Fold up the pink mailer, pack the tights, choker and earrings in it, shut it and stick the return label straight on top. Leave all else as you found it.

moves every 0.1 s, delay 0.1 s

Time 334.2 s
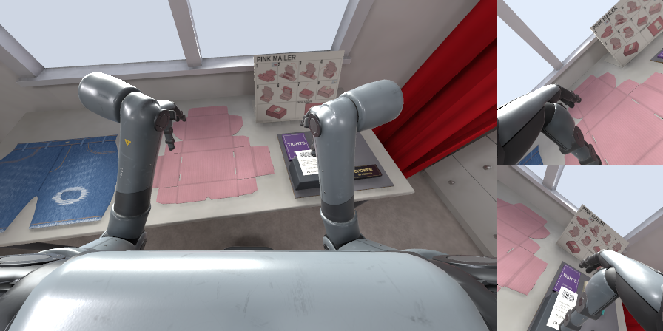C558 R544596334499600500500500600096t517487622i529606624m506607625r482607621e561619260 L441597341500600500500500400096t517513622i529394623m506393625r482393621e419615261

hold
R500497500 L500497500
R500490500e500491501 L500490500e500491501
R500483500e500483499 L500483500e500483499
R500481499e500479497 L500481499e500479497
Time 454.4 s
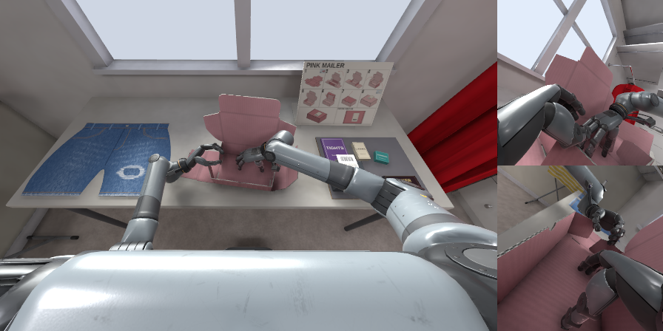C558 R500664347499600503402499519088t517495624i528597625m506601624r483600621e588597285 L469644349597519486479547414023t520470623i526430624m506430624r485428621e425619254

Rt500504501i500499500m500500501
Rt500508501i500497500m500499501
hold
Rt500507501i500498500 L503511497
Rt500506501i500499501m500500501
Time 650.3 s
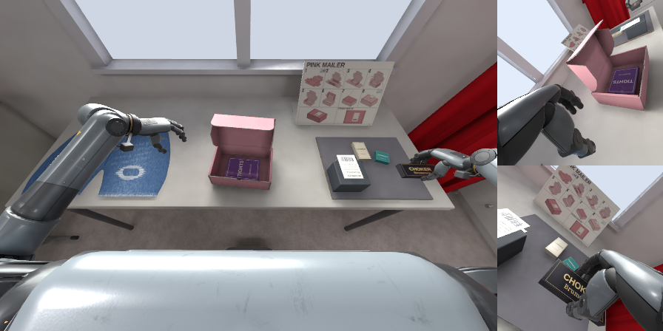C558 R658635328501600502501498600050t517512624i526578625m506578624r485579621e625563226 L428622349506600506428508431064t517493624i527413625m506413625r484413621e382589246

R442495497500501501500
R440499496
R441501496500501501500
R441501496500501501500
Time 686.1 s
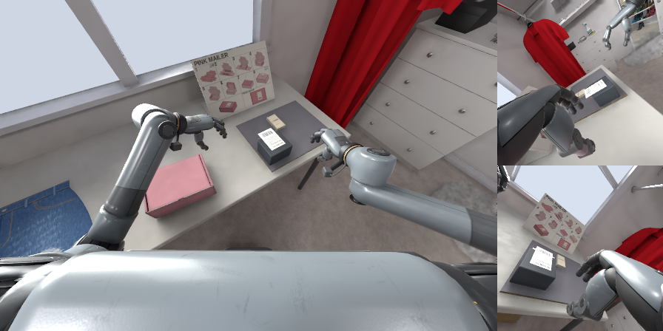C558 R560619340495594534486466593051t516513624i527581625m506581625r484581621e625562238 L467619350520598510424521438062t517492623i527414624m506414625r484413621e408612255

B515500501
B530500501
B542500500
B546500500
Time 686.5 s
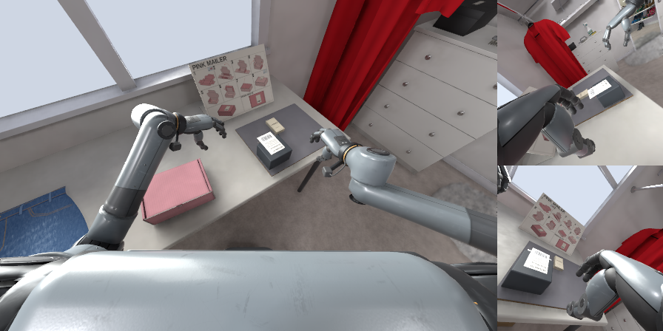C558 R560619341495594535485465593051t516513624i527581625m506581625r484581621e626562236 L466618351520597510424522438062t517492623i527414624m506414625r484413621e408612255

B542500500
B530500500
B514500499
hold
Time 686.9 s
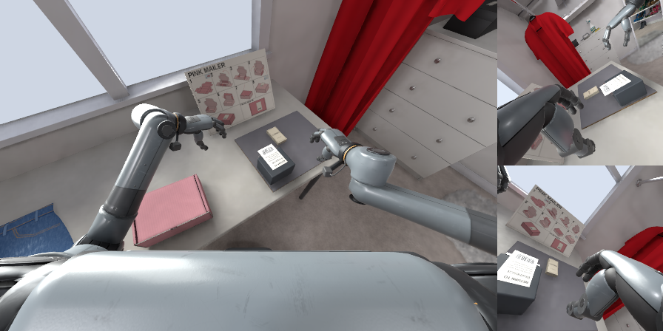C559 R560620340495594533485466593051t516513624i527581625m506581625r484581621e626562235 L466619350520598509424521438062t517492623i527414624m506414625r484413621e408612253

hold
hold
hold
hold
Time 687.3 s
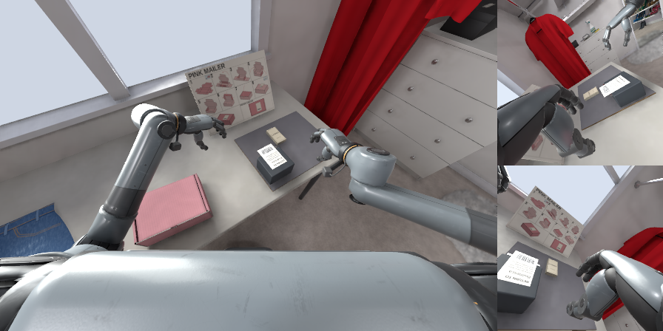C558 R560619341495594534485466593051t516513624i527581625m506581625r484581621e626562238 L466618350520597510424522438062t517492623i527414624m506414625r484413621e408612256

hold
hold
hold
Lt500502500i500497500m500499500r500501500
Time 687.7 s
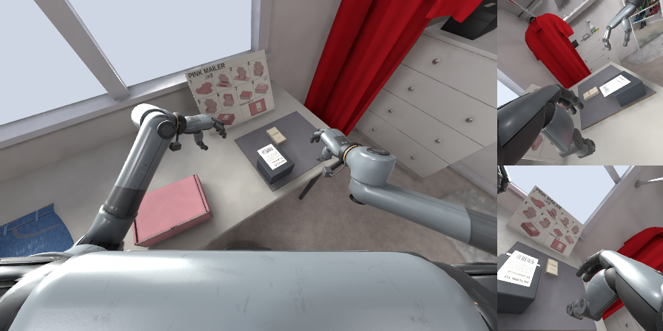C558 R560619340495594534485466593051t516513624i527581625m506581625r484581621e626562237 L466619350520598510424522438062t517492623i527414624m506414625r484413621e408612256

Lt500508501i501494501m500494501r501513497
Lt500515500i501486501m500487501r503535482
Lt501516499i501487500m500483500r503543458
Lt501512498i501488498m500486499r502529453
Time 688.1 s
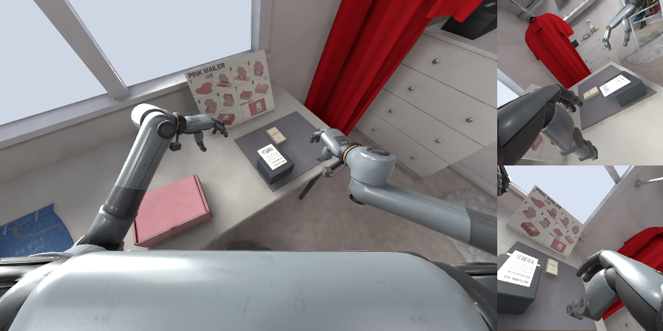C558 R560620340495594534485466593051t516513624i527581625m506581625r484581621e626562237 L466619350520598510424522438084t516504624i528402626m506404626r486440610e408612256

Lr500510466
Lr500501486
hold
Lt500499500i500499500m500501500
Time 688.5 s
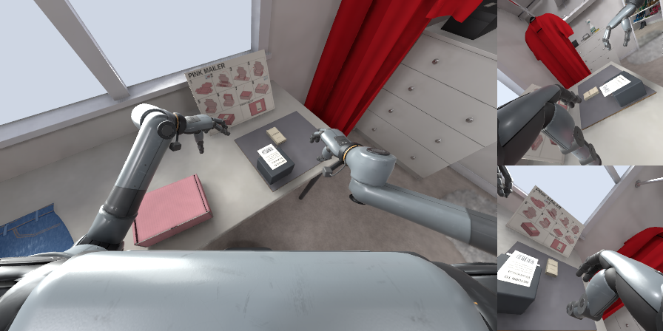C558 R560620340495594534485466593051t516513624i527581625m506581625r484581621e626562237 L466619350520598510424522438096t517512622i529396624m506393625r487459568e408612255

L503501501501501498500t500496501i500502500m500502500r500500499
L506501502502503496500t500499500i500502500
L507502503503504494500t499498501i500502501m500503500
L509502503504505493500t499497501i500503501
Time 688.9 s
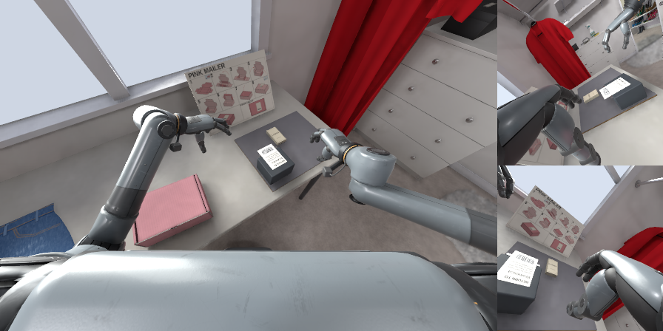C558 R560620340495594534485466593051t516513624i527581625m506581625r484581621e626562237 L468619351524596511423526441096t517510623i529398624m506395625r487459567e409612255

L510503503504506493500t500495501i500502500m500501500
L510503504503505493500t500491502i500504501m500502501r500500499
L510502504503505493500t500497500i500503500m500505500r500501500
L510502504504505493500t500497500i500504500
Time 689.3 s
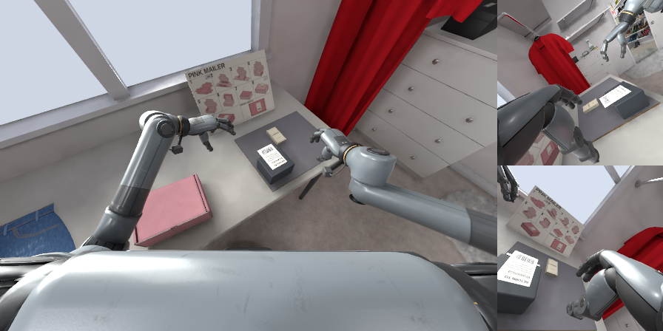C558 R560620340495594534485466593051t516513624i527581625m506581625r484581621e626562237 L473620353535593513422537449087t517503624i528401625m506398625r487459566e411614255

L509502503504505493500t500498499m500504499r500500501
L509503503504505493500t500497500i500503500m500505500
L510503504503505493500t500497500i500504500m500505500
L510503504503505493500t500496500m500505501
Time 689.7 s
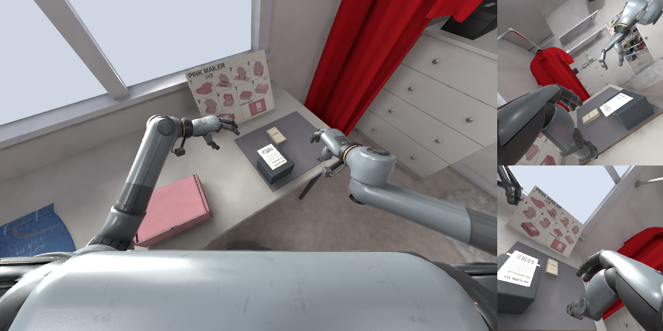C558 R560620340495594534485466593051t516513624i527581625m506581625r484581621e626562237 L478621354546587515423548458079t517500624i528406625m506404624r487460567e413615256

L510502504504505493500i500503500m500505500
L510502504504506492500t500497500i500503500m500505500
L510503504504506493500t500496500i500503500m500505500
L510503504503505493500i500503500m500505500
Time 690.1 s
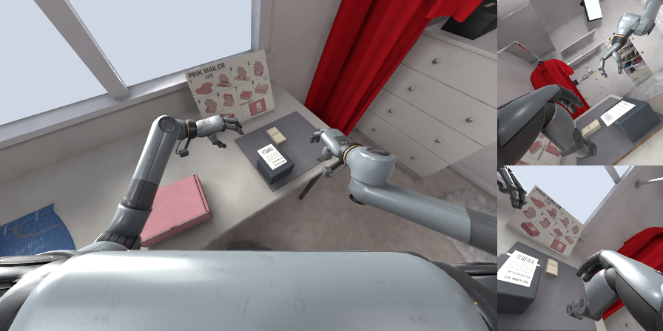C558 R560620340495594534485466593051t516513624i527581625m506581625r484581621e626562237 L483622356557581515426559467070t517496624i528410625m506411625r487460567e417615258

L510502504503505493500t500497500i500503500m500505500
L509503504504505493500t500497500i500504500m500505500
L510503503504505493500t500497500m500505500
L510503503503505493500t500497500i500504500m500505500
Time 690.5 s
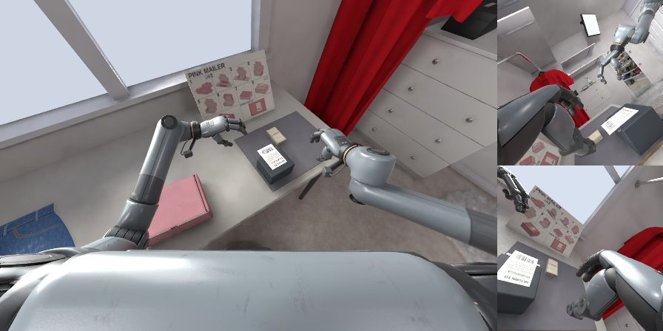C558 R560620340495594534485466593051t516513624i527581625m506581625r484581621e626562237 L487623358567573515430568477061t517492624i527414625m506417625r487460567e421616261

L510503504503505493500t499496500i500504500m500504500
L510503505504505493500t499494500i499506500m500505500
L510503505504505493500t500496500m500504500
L510503504503505493500t500497500i500505500m500505500
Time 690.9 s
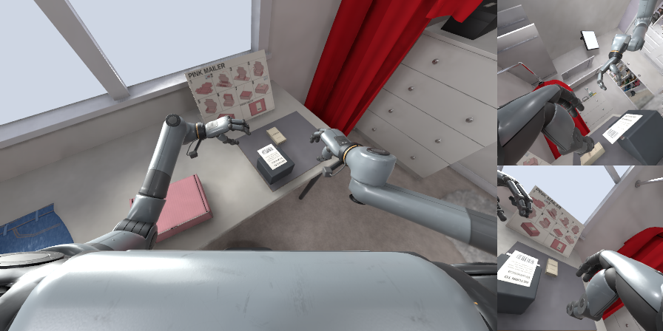C558 R560620340495594534485466593051t516513624i527581625m506581625r484581621e626562237 L492624360575565513437576486050t517487624i527420625m506423625r487460567e425616265

L509502503503505494500t500497500i500505500m500503500
L507502503503504495500t500496500i500505500
L504501502t500496500
Lt500496499i500503499m500502499r500500499
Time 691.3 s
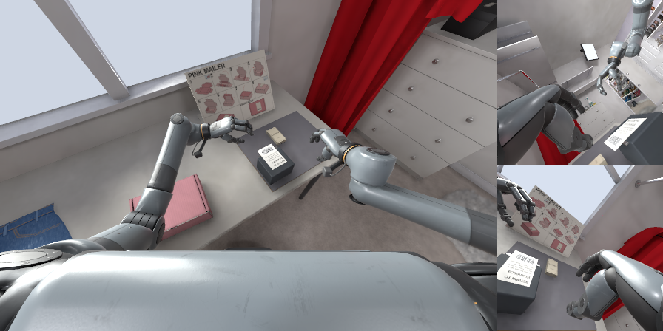C558 R560620340495594534485466593051t516513624i527581625m506581625r484581621e626562237 L496625361581558510443582493041t517483624i526425625m506426625r487460567e429615270

Lt501490499i500505499m500505499r500500497
Lt500499500i500499500m500499500r500500499
L500501500i500498500r500500501
L503509500e498499502
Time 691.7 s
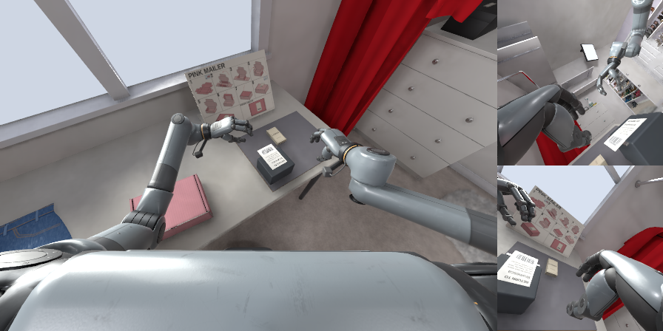C558 R560620340495594534485466593051t516513624i527581625m506581625r484581621e626562237 L496625361581558510443582493034t517478623i526428624m506428624r487460565e430615270

L506519499m500499500e496498504
L508527499e501498505
L510532499e508499506
L512532499499501500500e506497508
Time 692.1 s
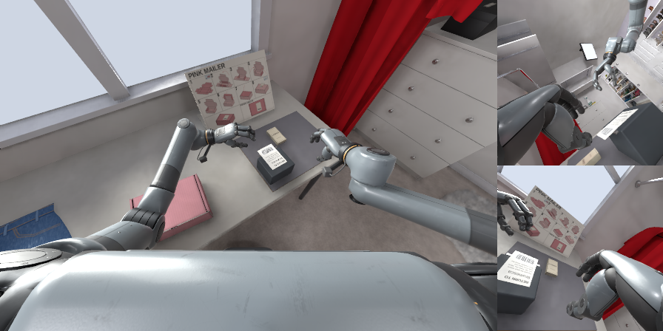C558 R560620340495594534485466593051t516513624i527581625m506581625r484581621e626562237 L499634361581557510443582493038t517480624i526426624m506426624r487460567e430614272

L514529498e503496510
L516519498500500500500e502497507
L520509497e502498504
L519503497e502499501
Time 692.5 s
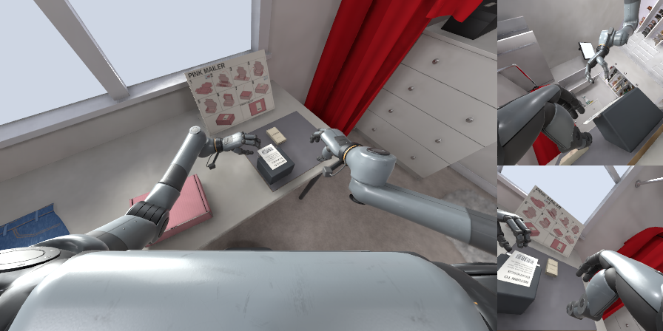C558 R560619340495594534485466593051t516513624i527581625m506581625r484581621e626562237 L506644360582557509443582493038t517480624i526426624m506426624r487460567e432612275

L515501497e500499501
L509500498e499499500
L503500499
hold
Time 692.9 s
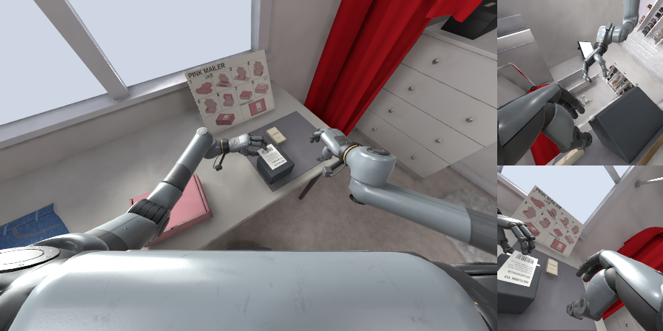C558 R560619340495594534485466593051t516513624i527581625m506581625r484581621e626562237 L512645359581557509443582493038t517480624i526426624m506426624r487460567e432612276

Lt500497500i500501500m500502500
Lt500494500i500504500m500505500
hold
Lt500495500i500504500m500505500
Lt500496500i500504500m500505500
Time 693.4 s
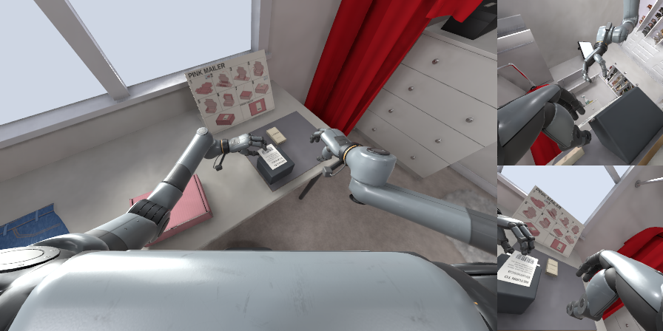C558 R560619340495594534485466593051t516513624i527581625m506581625r484581621e626562237 L512645359581557509443582493029t517476624i526429624m506430624r487460567e432612276

Lt500496500i500504500m500505500
Lt500496500i500504500m500505500
Lt500496500i500504500m500505500
Lt500496500i500504500m500505500
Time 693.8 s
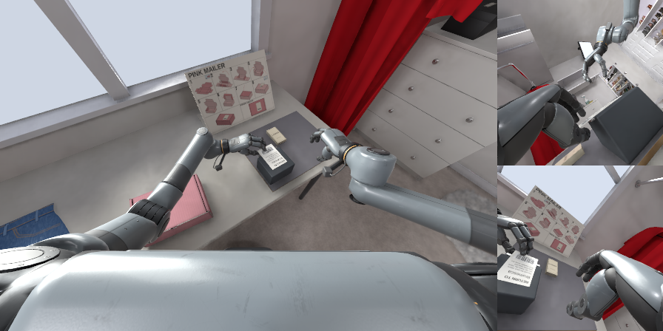C558 R560619340495594534485466593051t516513624i527581625m506581625r484581621e626562237 L512645359581557509443582493019t517471624i525434624m506436624r487460567e432612276

Lt500496500i500504500m500505500
Lt500495500i500504500m500505500
Lt500495500i500504500m500505500
Lt500495500i500504500m500505500
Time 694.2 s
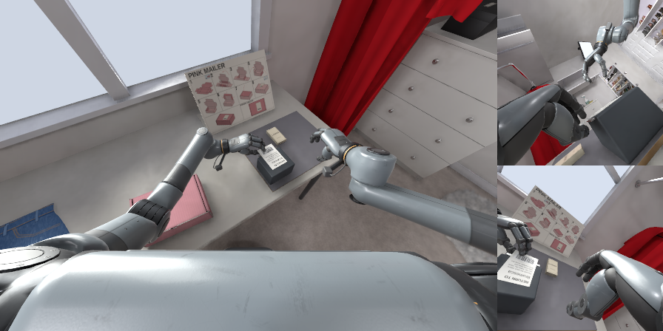C558 R560619340495594534485466593051t516513624i527581625m506581625r484581621e626562237 L512645359581557509443582493009t517466624i525439624m506442625r487460567e432612276

Lt500495500i500504500m500505500
Lt500495500i500504500
Li500504500m500501500
Lt500498499i500501500m500502499
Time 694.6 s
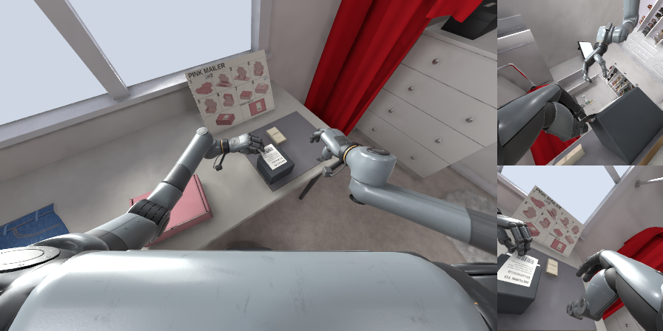C558 R560619340495594534485466593051t516513624i527581625m506581625r484581621e626562237 L512645359581557509443582493000t517461624i524443625m506447625r487460567e432612276

Lt501493497i500503498m500505497r500500498
Lt501488495i500505497m500507496r500500497
Lt501486495i500506497m500507496
Lt501488496m500507497r500500497
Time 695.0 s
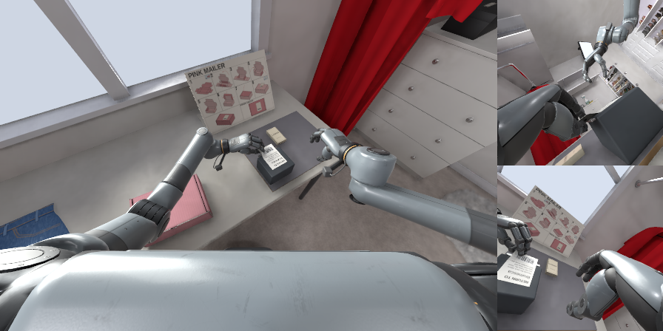C558 R560619340495594534485466593051t516513624i527581625m506581625r484581621e626562237 L512645359582557509443582493000t517459623i524443624m506447625r487460565e432612276

L499500500r500500497
Lr500500497
Lr500500497
Lt502489496r500500497
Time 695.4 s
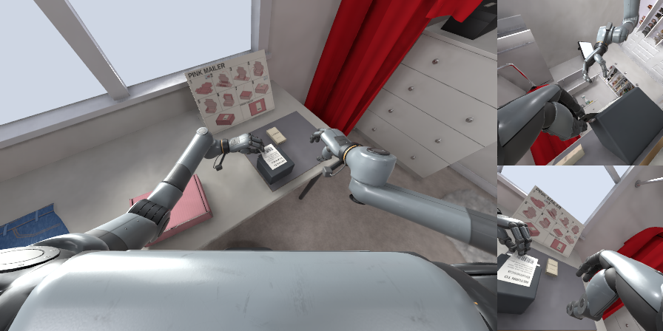C558 R560619340495594534485466593051t516513624i527581625m506581625r484581621e626562237 L512645359582557509443582493000t517458623i524443624m506448625r487460561e432612276

hold
Lr500499498
hold
L499498501
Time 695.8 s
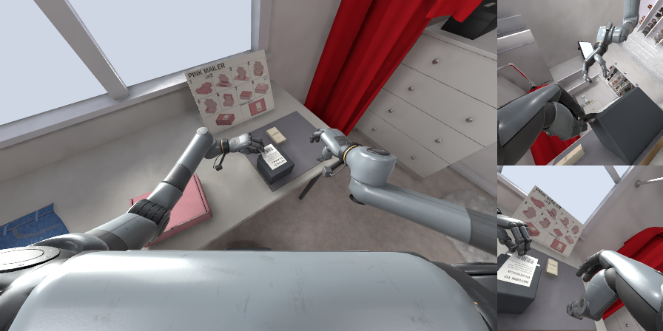C558 R560619340495594534485466593051t516513624i527581625m506581625r484581621e626562237 L512645359582557509443582493000t517458623i524443624m506448625r487459558e432612276

L498495503r500499499
L496491505
L494488507
L496485507t501493498i500505499m500504498r500499499
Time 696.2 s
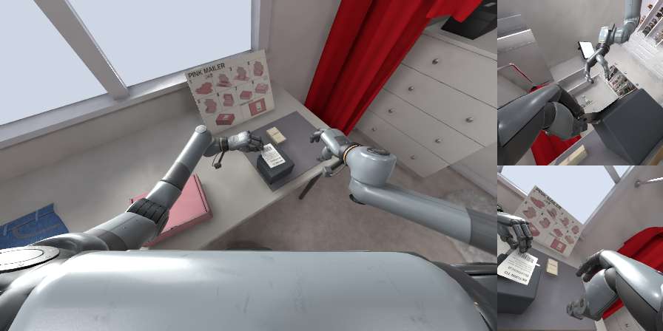C558 R560619340495594534485466593051t516513624i527581625m506581625r484581621e626562237 L511642360581557509443582493000t517458623i524444624m506448625r487458557e431612277

L496481507
L495476507
L494473507
L492465503
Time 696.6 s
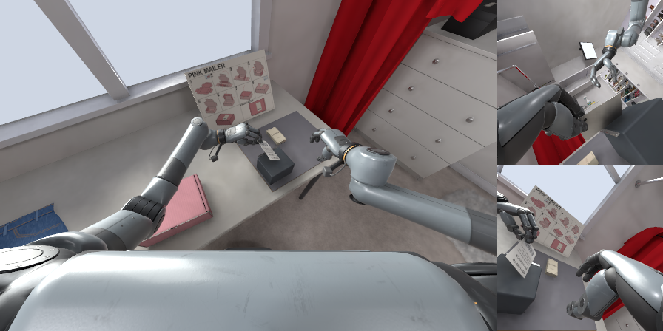C558 R560619340495594534485466593051t516513624i527581625m506581625r484581621e626562237 L508633363581557509443582493000t517459623i524444624m506448625r486457556e429610278

L490458499e480496497
L491459496
L493467496
L496481497
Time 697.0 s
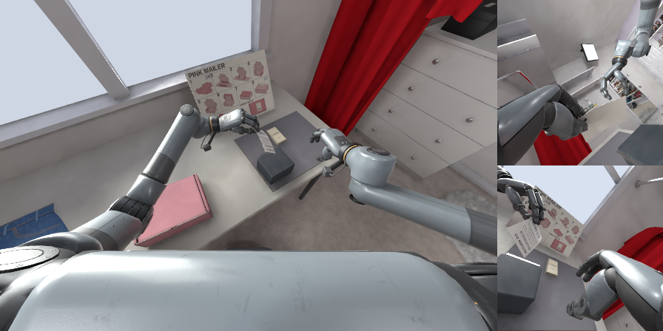C558 R560619340495594534485466593051t516513624i527581625m506581625r484581621e626562237 L505617363581558509443582493000t517459623i524444624m506448625r486457556e422609277

L499493499
hold
hold
hold
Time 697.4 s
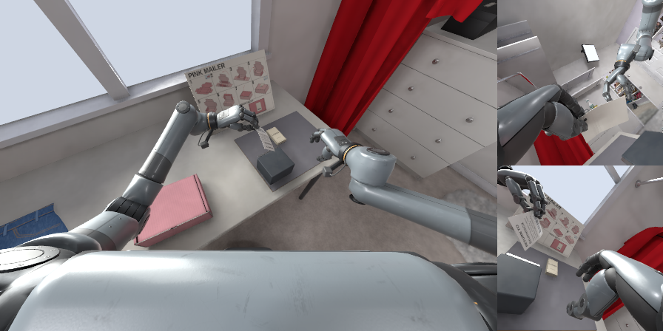C558 R560620340495594534485466593051t516513624i527581625m506581625r484581621e626562237 L504613362581557509443582493000t517459623i524444624m506448625r486457556e420608276

B492500500
B477500500
B462500500
B454500500
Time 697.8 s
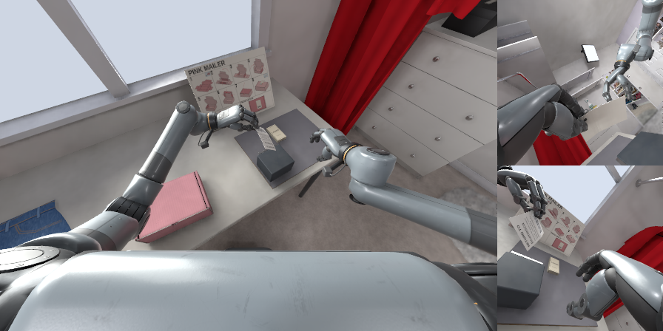C559 R560620340495594533485466593051t516513624i527581625m506581625r484581621e626562237 L504614362581557509443582493000t517459623i524444624m506448625r486457556e420608276

B453500500
B461500500
B476500500
B491500502
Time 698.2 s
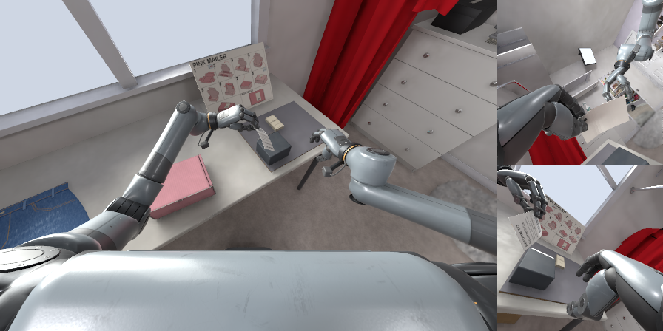C558 R560619341495594535485465593051t516513624i527581625m506581625r484581621e626562240 L504613363581557510443582494000t517459623i524444624m506448625r486457556e420609280

B500500512
B502500528
L498500500 B501500545
R497498499 B500500557
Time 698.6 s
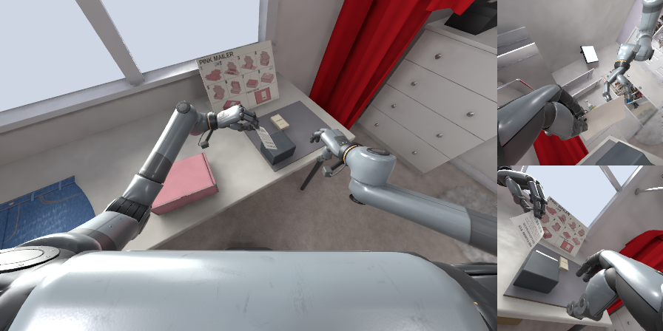C559 R559620340495594534485466593051t516513624i527581625m506581625r484581621e625562234 L504614362581558509443582493000t517459623i524444624m506448625r486457556e421608277

L497499499 B500500564
B500500569
Lt500493497 B500500570
L500500500 B500500567
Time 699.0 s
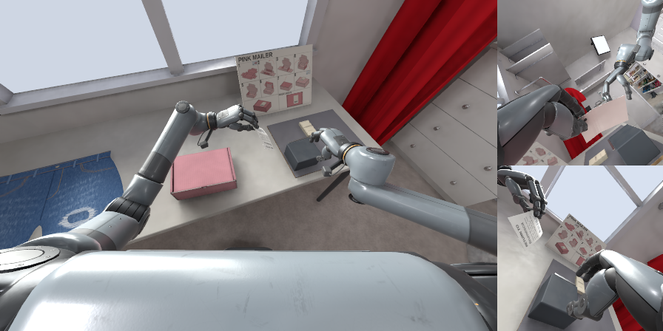C558 R559619341495594534485466593051t516513624i527581625m506581625r484581621e626562234 L504613362581557509443582493000t517459623i524444624m506448625r486457556e422608279

B500500559
B500500548
B500500534
L502500500 B500500518
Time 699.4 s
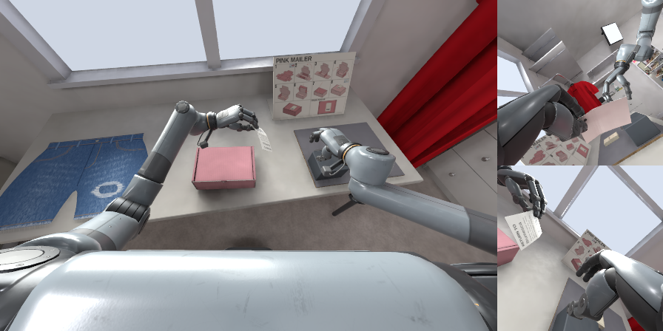C558 R559619341495594534485466593051t516513624i527581625m506581625r484581621e626562236 L504613362582557509443582493000t517459623i524444624m506448625r486457556e421608278

R502500499
R502500499 L502500499
hold
hold
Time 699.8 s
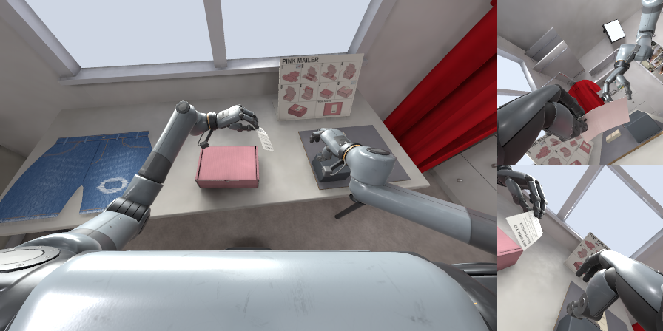C558 R559619340495594534485466593051t516513624i527581625m506581625r484581621e626562237 L504613362581557509443582493000t517459623i524444624m506448625r486457556e420609276

L500500501
hold
hold
hold
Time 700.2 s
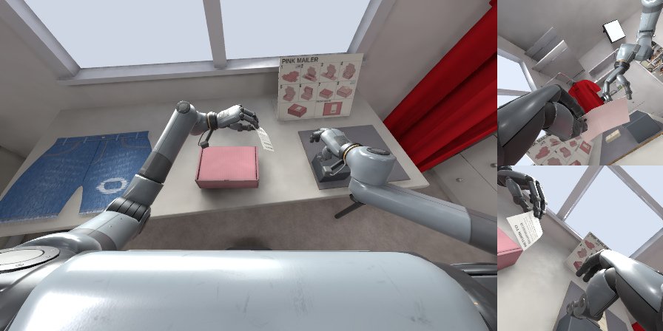C558 R560619340495594534485466593051t516513624i527581625m506581625r484581621e626562237 L504613363581557509443582493000t517459623i524444624m506448625r486457556e420608277

R495501500500501500500t501501500i500498500m500498500r500498500 L484499494500501500500
R490502500499501500500t501504500i500497500m500497500r500497500 L467499487500502500500
R485503499498501500500t500505500i500498500m500499500r500496500 L454500482500503500500
R483503498498502500500t500511499i500495499m500498499r500495500 L449501480500503500500t501491497i500505498m500505497
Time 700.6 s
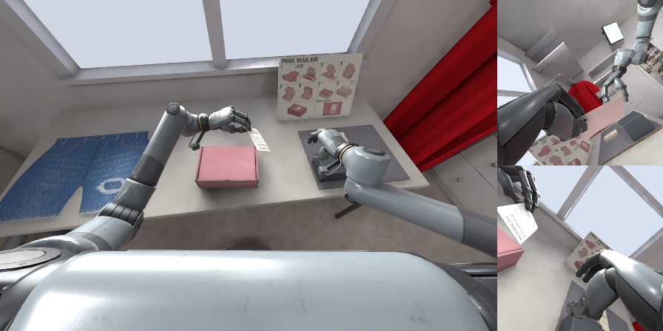C558 R557620340495594533486467593047t517515624i526579625m506579625r485579621e625564238 L494613359581558508443582494000t517459623i524444624m506448625r486457556e416609273

R483503499498502500500t500504500i500495500m500495500 L452505481500503500500t501489497
R484504500498502500500t500503500i500497500m500497500r500495500 L459511483500503500500t501489496i500506498m500506497e483497484
R484505500498502500500t501510498i499493499m500495499r500496500 L475521490e492499491
R484504500498502500500t500503500i500496500m500496500r500496500 L489528497e502502498
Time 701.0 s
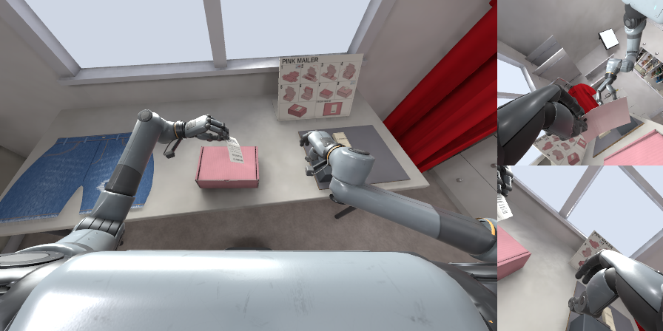C558 R549622340496595530489470595037t517522623i526574625m506575625r485573621e623572243 L475617351581558505442582496000t517459623i524444624m506448624r486457556e408609265

R484504500498502500500t500502500i500496500m500495500r500496500 L497529500t500491497i500505498m500505498e506503502
R484504499498502500500t499500501i500497500m500496500r500495500 L498525503t500493498i500504498m500504498
R484504499498502500500i500496500m500495500r500495500 L497520505
R483504499498502500500t500503500i500496500m500495500r500495500 L497517506
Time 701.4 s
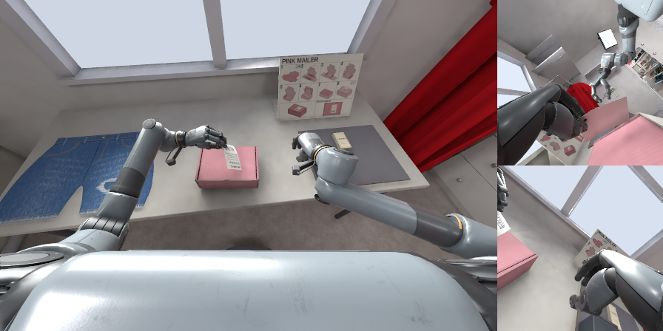C558 R542624339497596527492473596026t517526623i525568624m506569624r486568621e619581248 L473629352582557505443582496000t517459623i524445624m506448625r486457556e409609265

R483504500498502499500t500503500i500496500m500496500r500496500 L497515506
R484504500498502499500t500504500i500496500m500495500r500495500 L496514506
R484504499498502500500i500496500m500495500r500496500 L497513505
R484504499498502501500t500504500i500496500m500495500r500495500 L498512504
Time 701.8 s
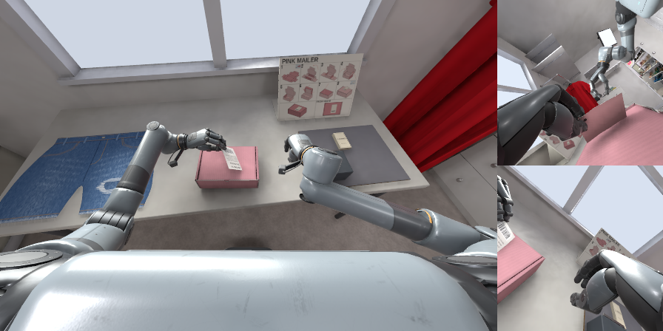C558 R535626339499597524495476597017t517530623i525564624m506563624r486562621e614589253 L472635354582557504443582497000t517459623i524444624m506448625r486457556e412609269

R484505499498502500500t500504500i500496500m500495500r500496500e487512513 L498510503
R484504500499502500500t500504500i500496500m500495500r500495500e487511513 L498508502
R485503500499502500500t500504500i500496500m500495500r500494500
R488503499498501500500t500504500i500495500m500495500r501494500
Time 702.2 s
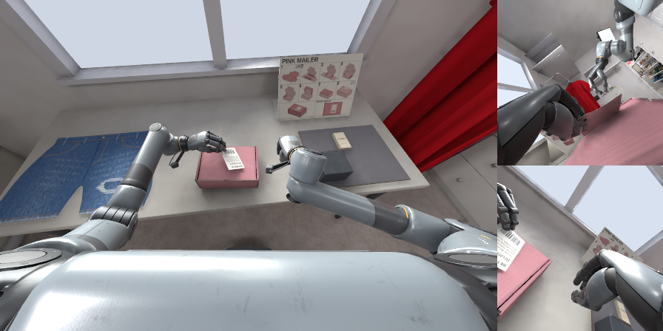C558 R527628339499598522498478598007t517534623i525559625m506557625r487557621e608594258 L471639356582557504443582497000t517459623i524444624m506448625r486457556e414609271

R494501499t500504500i500495500m500495500
R499500499500500500500t500504500i500495500 L500500500
Rt500504500i500496500
R500500500t500502499i500498499
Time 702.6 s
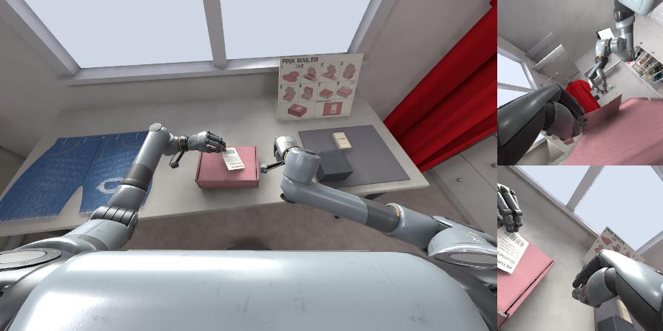C558 R525628339500598521498479598000t517539624i524553625m506552625r487552621e605597261 L471639356582558504443582496000t517459623i524444624m506448625r486457556e414608272

Rt501510497i500494498m500497499
Rt502519492i499489495m500494497 L500500498 B501500500
Rt503520492i499488495m500494497 L500500496 B503500500
Rt502510496i499493497m500497498 L500500495 B506500500
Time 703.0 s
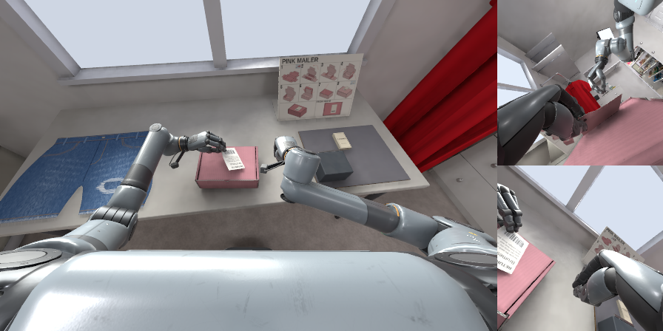C558 R525628339500598521498479598000t516543622i524551624m506550624r487551621e605597261 L471639355582558504443582497000t517459623i524444624m506448625r486457556e414609271

Rt501501500i500498500m500499500 L500500493 B508500500
Rt501499500i500499500m500500501 L500500491 B510500500
Rm500500501 L500500489 B511500500
Rt500501499m500500499 L500500487 B512500500
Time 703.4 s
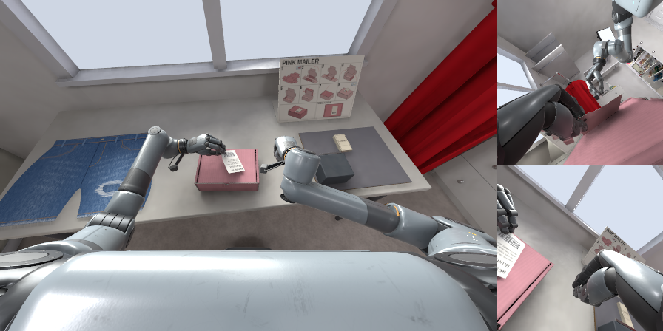C558 R525628339500598521498479598000t516541623i524552625m506551625r487551621e605597260 L471639352582558505442582496000t517459623i524444624m506448625r486457556e413610267

Rt500502499m500499499 L500500486 B514500500
L500499486 B515500500
L500500486 B515500500
L500501485 B515500500
